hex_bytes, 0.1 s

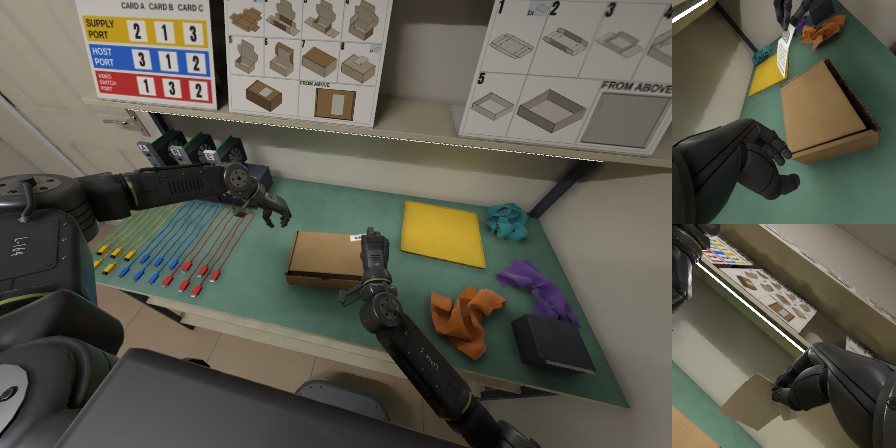R 78 479 351, 1 57 82, -1 -82 57, 0, tips 12 35 105, 18 42 105, 4 45 104, -10 38 101, -23 40 92. L -180 529 442, -14 99 -5, -94 -14 -30, 19, tips 12 -23 104, 18 -55 105, 4 -55 105, -11 -56 102, -24 -58 92. Base. Head 13 50. Camera 696, 0 77 64, 100 0 0

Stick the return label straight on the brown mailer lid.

9058188457B87D9825FFF80080080080080080080080080080080080080080080081B7FA7F98007F1892C27800800800800800800800800800800800800800800800800800800800800
